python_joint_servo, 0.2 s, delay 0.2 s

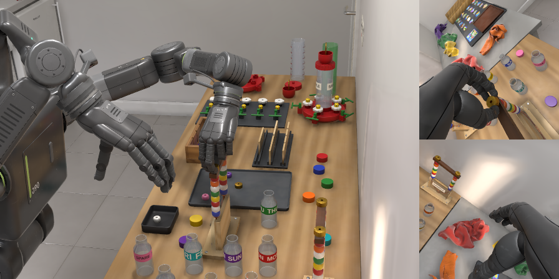R joints 134 58 -77 98 -87 103 -140, 437 -303 432, 0 0 -100, 100 0 0, 96, tips 15 -12 123, 21 106 124, 4 106 125, -13 107 122, -28 104 102. L joints 110 33 -88 82 129 -78 -50, 488 69 247, 0 0 -100, 18 98 0, 13, tips 15 -32 124, 24 -60 125, 6 -61 125, -11 -43 56, -22 -42 51. Torso joints 232. Base. Camera 745 -1080 914, -20 87 -46, 98 20 -5
right.servo_j([2.336, 1.018, -1.351, 1.714, -1.526, 1.805, -2.440])
right.gripper.move(0.096)
right.move_thumb(0.015, -0.012, 0.123)
right.move_index(0.021, 0.106, 0.124)
right.move_middle(0.004, 0.106, 0.125)
right.move_ring(-0.013, 0.107, 0.122)
right.move_little(-0.028, 0.104, 0.102)
left.servo_j([1.914, 0.570, -1.528, 1.424, 2.245, -1.354, -0.881])
left.gripper.move(0.013)
left.move_thumb(0.015, -0.032, 0.124)
left.move_index(0.024, -0.060, 0.125)
left.move_middle(0.006, -0.061, 0.125)
left.move_ring(-0.011, -0.043, 0.056)
left.move_little(-0.022, -0.042, 0.051)
torso.move(0.232)
base.move(0.000, 0.000, 0.000)

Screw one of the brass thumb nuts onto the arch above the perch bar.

right.servo_j([2.336, 1.019, -1.351, 1.718, -1.525, 1.805, -2.438])
left.servo_j([1.862, 0.318, -1.469, 1.048, 2.319, -1.854, -1.563])
left.gripper.move(0.000)
left.move_thumb(0.015, -0.047, 0.119)
left.move_index(0.023, -0.052, 0.122)
left.move_middle(0.006, -0.053, 0.122)
left.move_ring(-0.010, -0.042, 0.056)
left.move_little(-0.022, -0.041, 0.051)
